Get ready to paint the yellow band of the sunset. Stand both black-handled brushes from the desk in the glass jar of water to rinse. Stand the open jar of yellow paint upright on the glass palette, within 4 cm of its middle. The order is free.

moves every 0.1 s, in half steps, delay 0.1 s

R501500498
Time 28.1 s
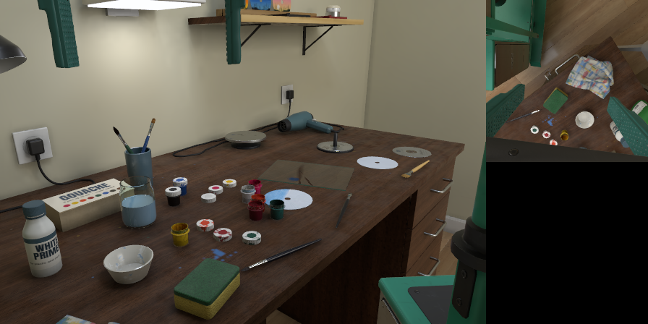C518 R484500333500600500400500494128e584426341

R498510508
R497524526500498500494
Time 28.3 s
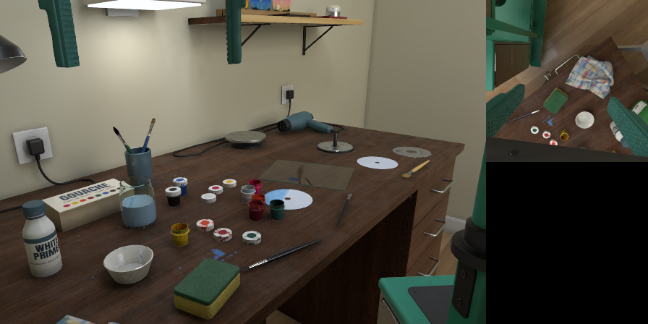C518 R484501333500600500400500494128e584426342

R492542550500490500500
R488558569500482500480
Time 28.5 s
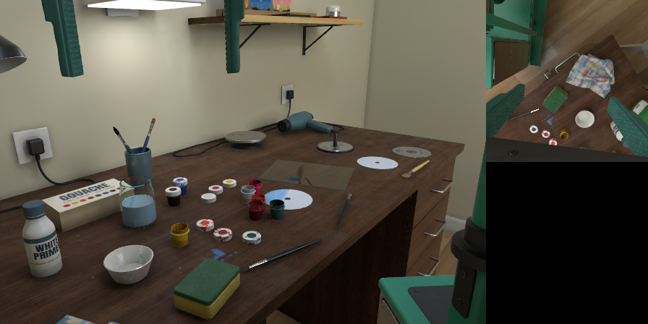C518 R484503336500600500400500493128e584426342

R485568581502476501500
R485572587502470501466
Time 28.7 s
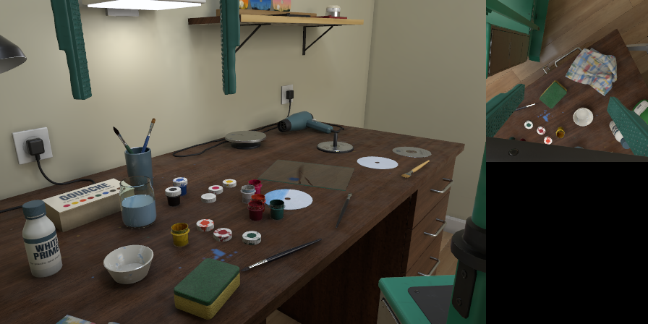C518 R482510344500600499401500485113e583426342

R485572589502468501500
R485572589500470500487
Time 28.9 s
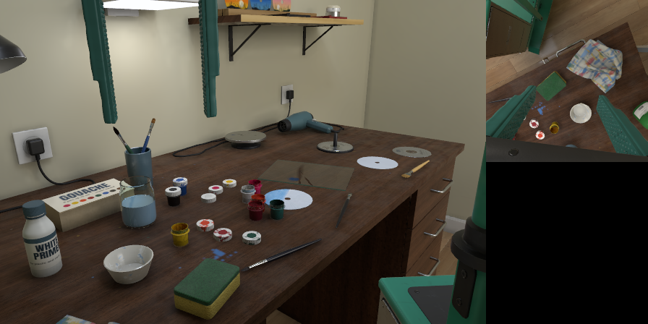C518 R480518353500600500403500474094e580427342

R483570587500470500500e446522514
R483572587502468501486e440526514
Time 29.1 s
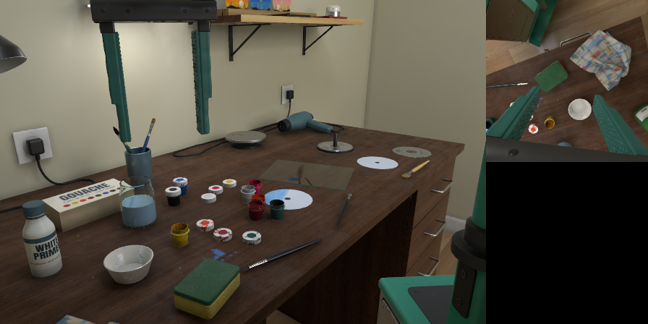C518 R479525363500600499407500464081e576429343

R483572587502468501500e435530517
R485570587499470502489e434534527
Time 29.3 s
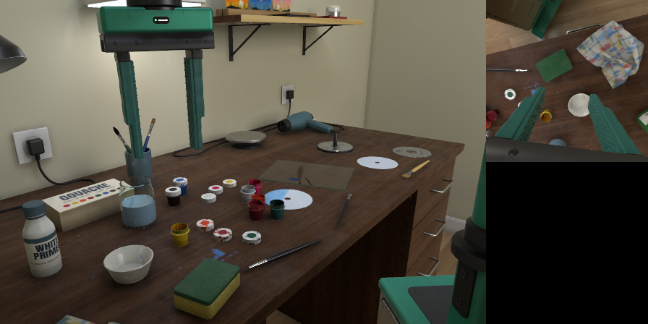C518 R477532372500600500412500453067e571431343

R485574589500468500500
R486572585502468501500
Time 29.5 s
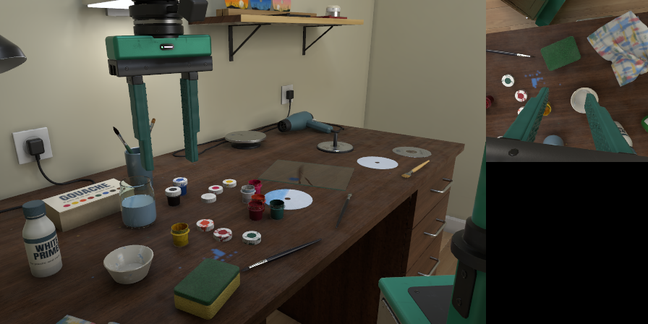C518 R475542383500600499419500441056e562436345

R484578585502468501500
R485580581501468502500
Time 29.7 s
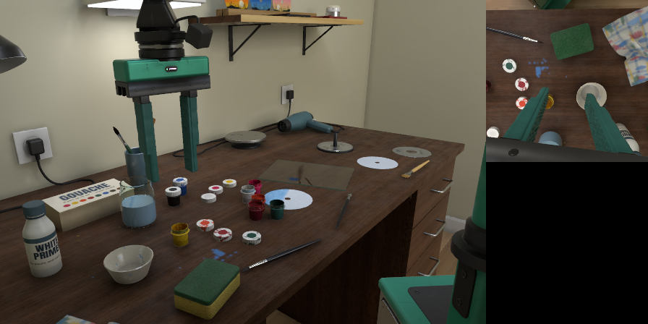C518 R474548390501600500425500434056e558438346

R487584575501472502500
R489582561500476500500
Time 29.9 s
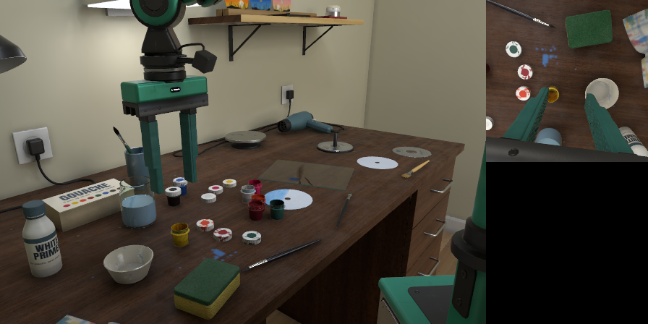C518 R472556398500600500432500426056e552442349

R492572548500484500500
R494552527502492501500e454542528
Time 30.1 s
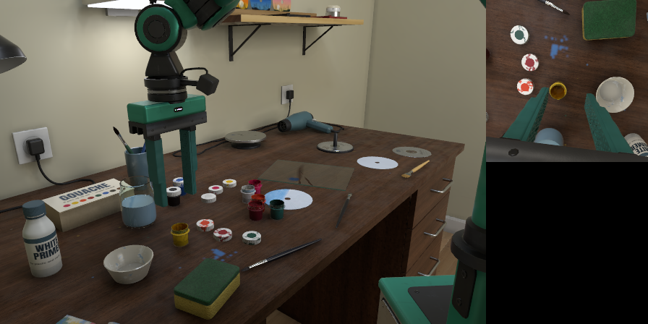C518 R471565405501600499439500421056e546447352

R498530514e470530518
R499514504e480520517
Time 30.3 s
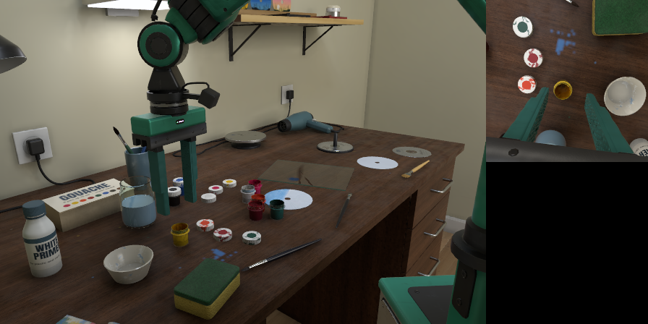C518 R471570407500600500440500420056e542450354

Re490512520
hold
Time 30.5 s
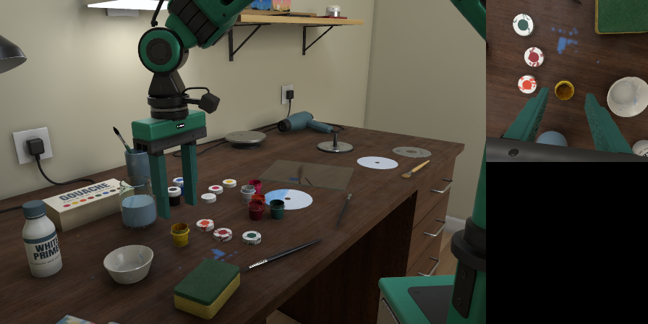C518 R471571408500600500440500420056e541451354

hold
hold
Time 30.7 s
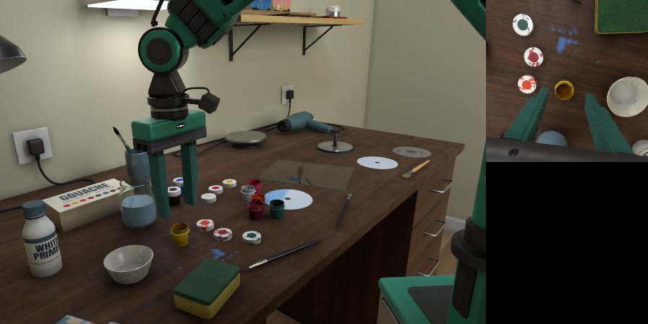C518 R471571408500600500440500420056e541451353

hold
R499496496
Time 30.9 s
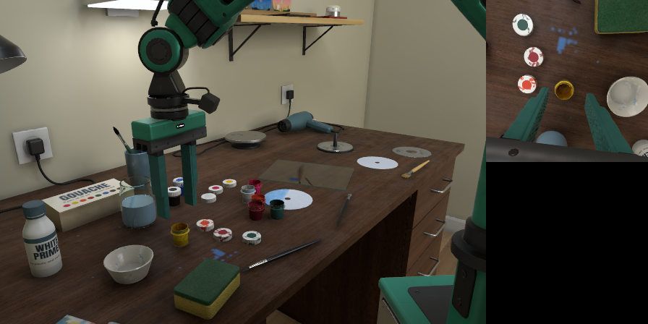C518 R471571408500600500440500420056e541451353

hold
R501498496
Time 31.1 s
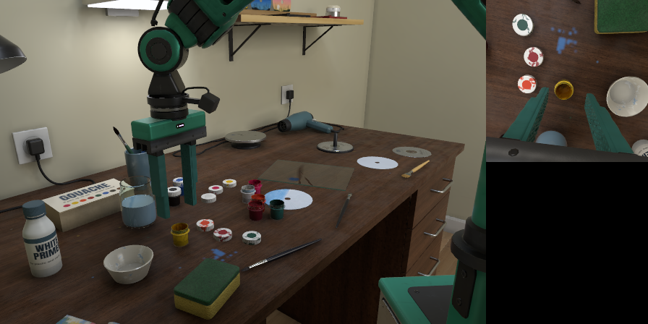C518 R471570408500600500440500420056e541451353

hold
hold
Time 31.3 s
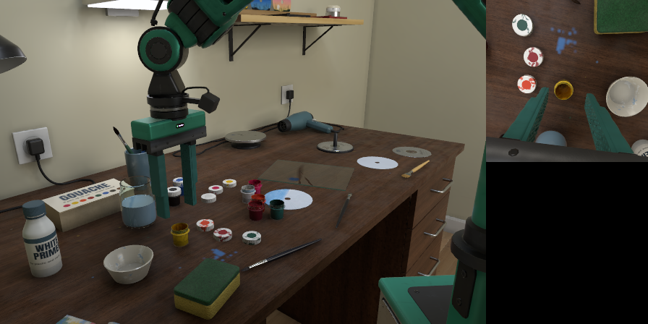C518 R471571408500600500440500420056e541451353

R499516504500498500500
R499536510
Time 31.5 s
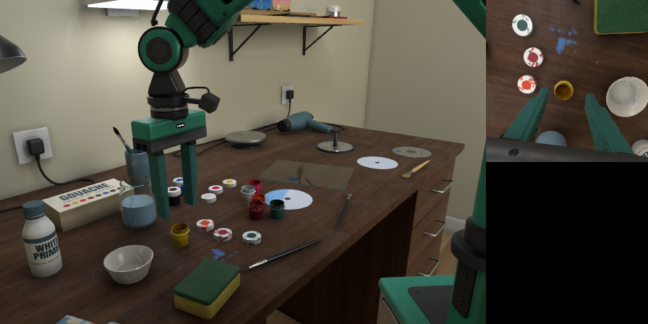C518 R471571408500600500440500420056e540452353

R499558510
R501564502499500502500
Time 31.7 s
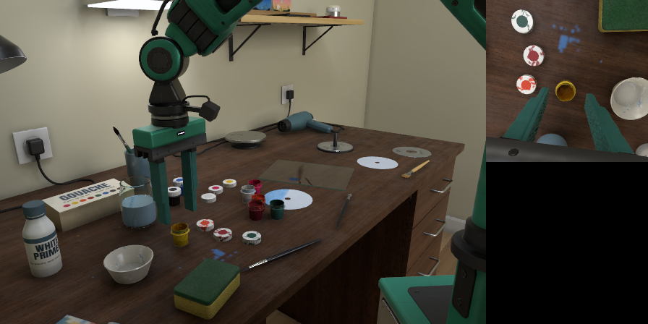C518 R471575409500600500441500419056e539453354

R501560498
R501542498
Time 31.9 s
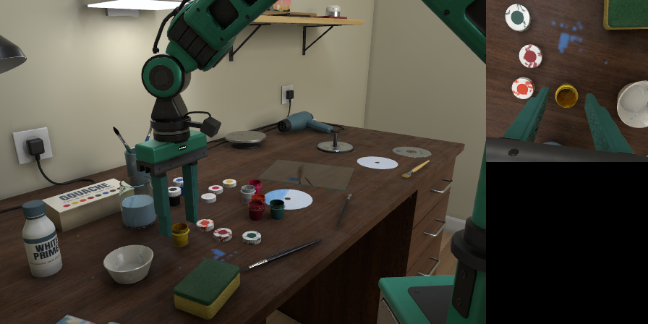C518 R471584409500600500441500419056e535457355

R499520498
R501508498
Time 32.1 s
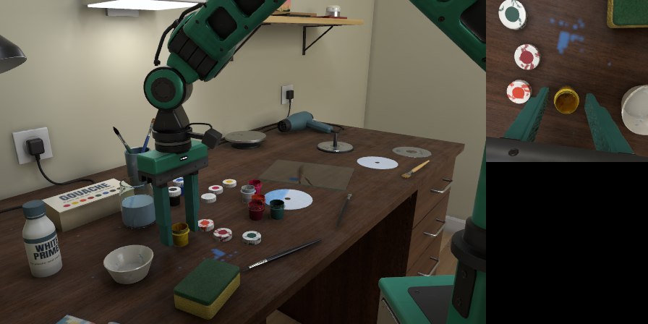C518 R471586409500600500441499419056e535458355

hold
R501498498500500500474
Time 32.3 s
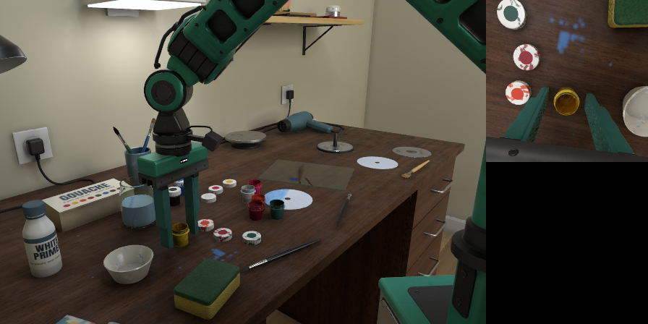C518 R471587409499600500441499419056e534458355

hold
hold
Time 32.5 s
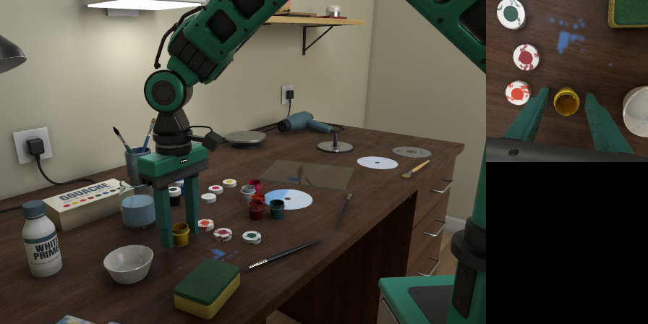C518 R471587409499600500441499419056e534458355

hold
hold
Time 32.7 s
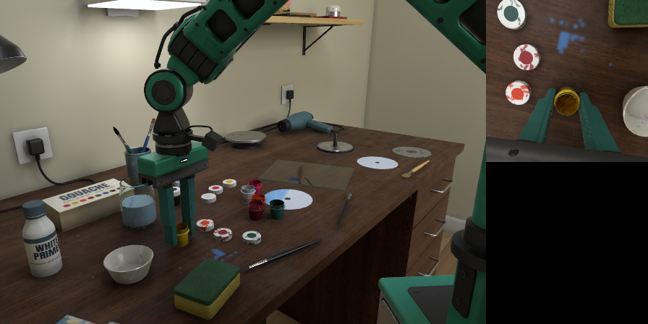C518 R471587409499600500441499419035e534458355

hold
R501496498
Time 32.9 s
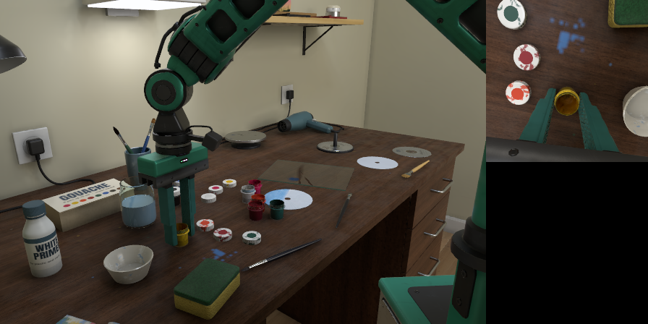C518 R471587409499600500441499419035e534458355

R501476498e496506513
R502452499
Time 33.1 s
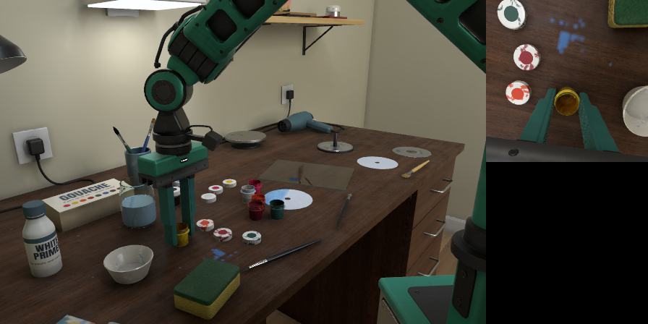C518 R471586409499600500441499419035e534458355

R508426507
R519418522501496498500
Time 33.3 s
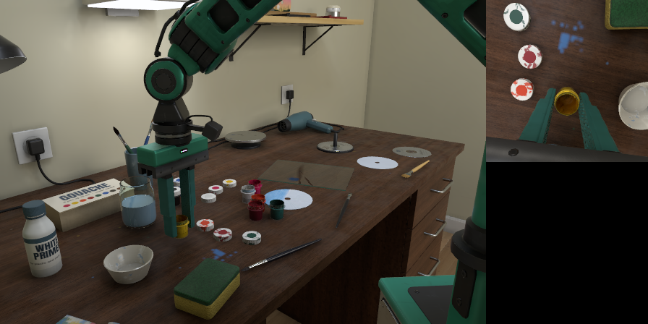C518 R471578410499600500441499419035e538454354

R539438547501488498500
R557468569500480500500
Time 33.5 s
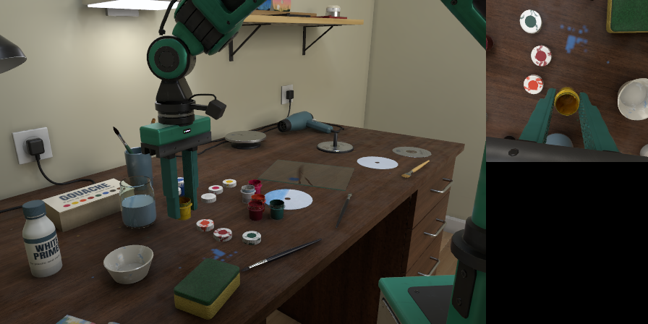C518 R473572413500600500442500418035e540452355

R570492583500474500500
R571500587500472500500e491518554
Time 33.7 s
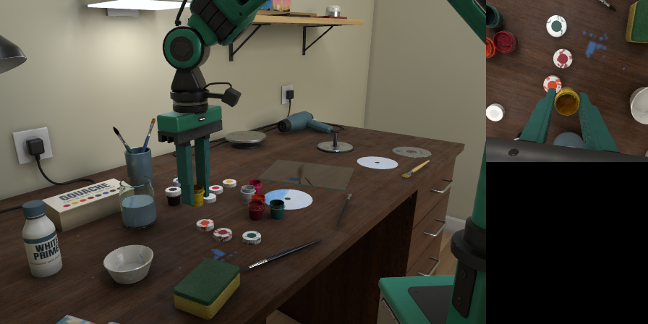C518 R482570423499600500452499412035e543450359

R569504585501470498500
R571506587501468498500
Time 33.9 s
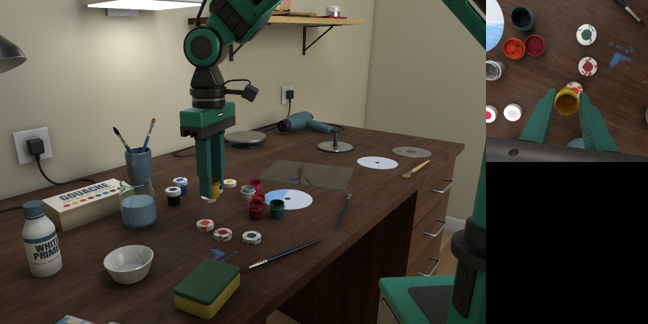C518 R487570430499600500458499409035e543450361

R571504585500470500500
R571504587502470501500
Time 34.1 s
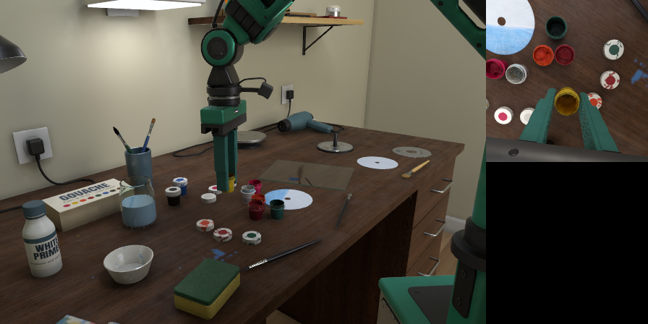C518 R496571441500600499472499404035e542452367

R572504588502470501500
R569504585502470499500e488536578
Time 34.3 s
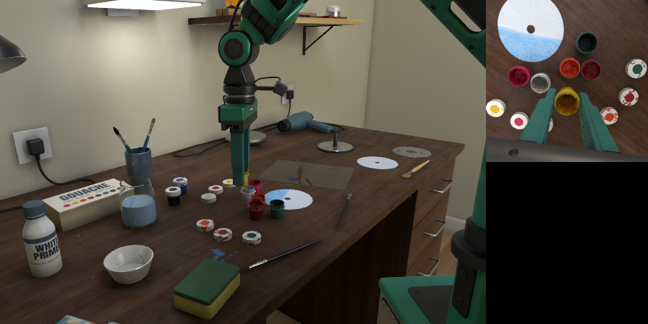C518 R503572450499600500482500402035e542453372

R571504587501470498500e490540585
R569504585500468500500e495540590
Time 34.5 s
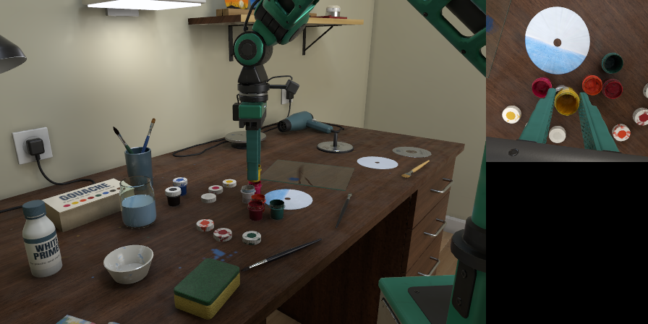C518 R508572457500600500490500400035e542454374

R573504586500468500500e502540594
R570502583502470501500e506542595
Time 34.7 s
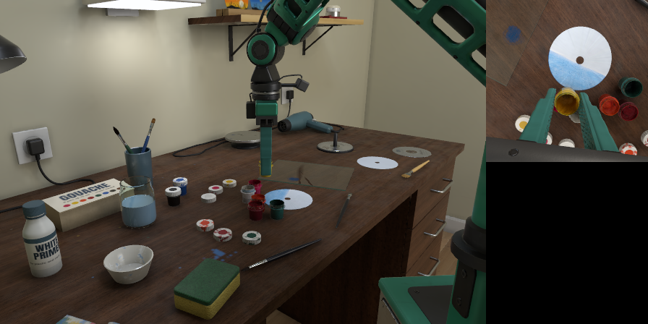C518 R516573466500600499502499400035e542456381

R571502585502470501500
R569504587502470501500
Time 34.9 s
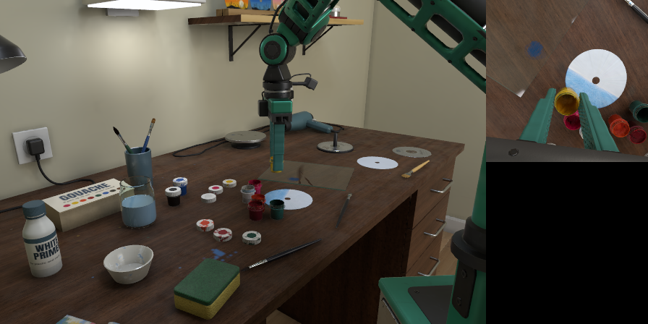C518 R523573475500600500513500401035e542459388

R571508587500470500500
R569514585500470500500
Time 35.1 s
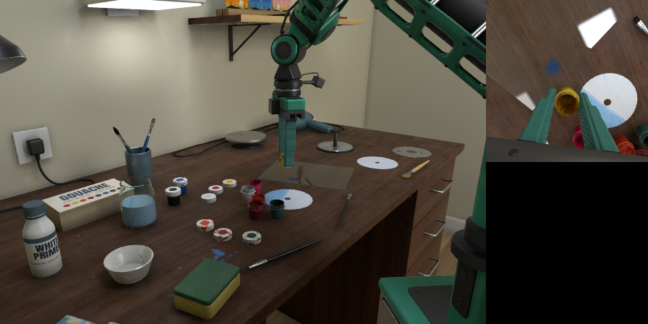C518 R530574484500600500524500403035e544461395

R565524577502476501500
R558530567502482501500
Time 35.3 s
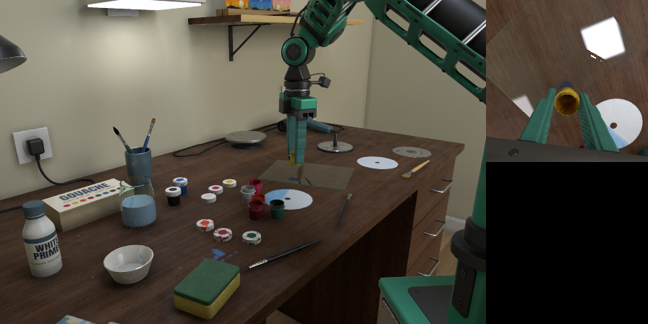C518 R537576493500600499534500406035e547465404

R544528550502490501500
R528522533500494500500e517550565
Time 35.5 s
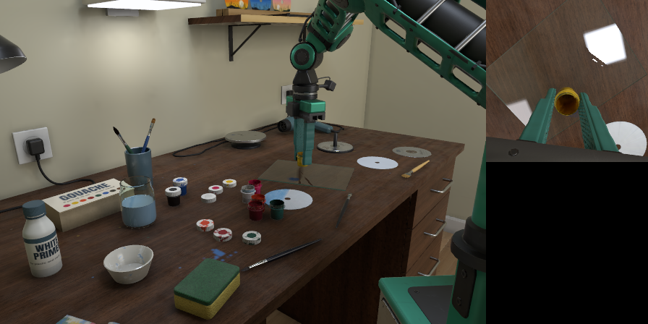C518 R542579500500600500539500408035e549468411

R512510516
hold
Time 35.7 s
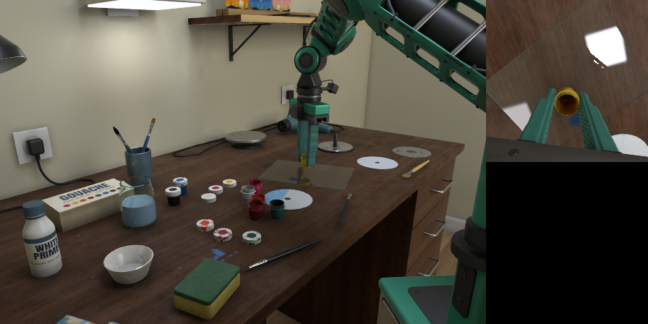C518 R545581503500600500540500408035e550471415

hold
hold
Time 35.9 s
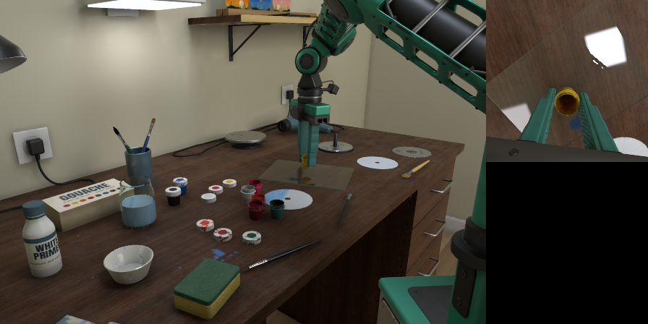C518 R545582504500600499540500408035e550472416

R501498496
hold
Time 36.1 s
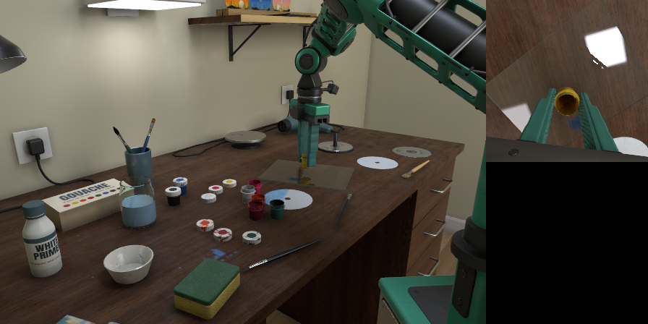C518 R545582503500600499540500408035e550472416

R501504496
R501512498502500499500
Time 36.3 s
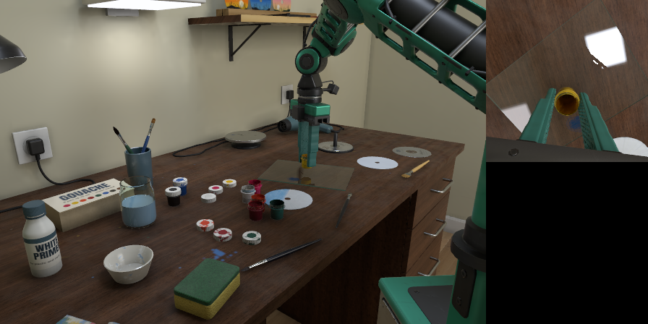C518 R545582503500600500540500408035e550472416

R501520498
R501520496
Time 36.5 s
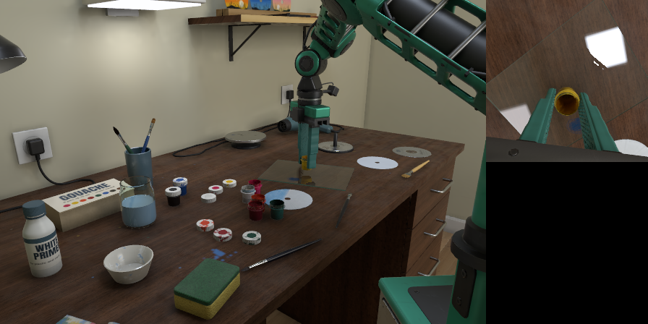C518 R545583504500600500540500408035e549473416

R501514496500500500519
hold
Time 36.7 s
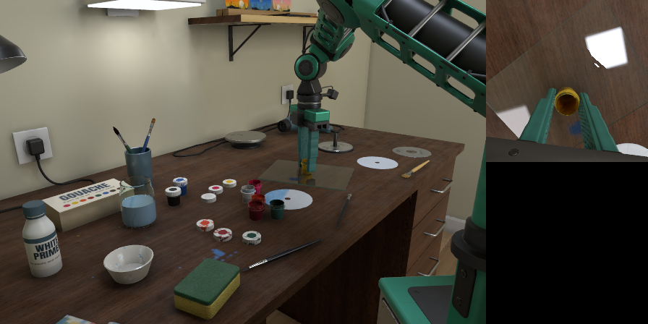C518 R545586503500600500540500408035e548474416

hold
hold
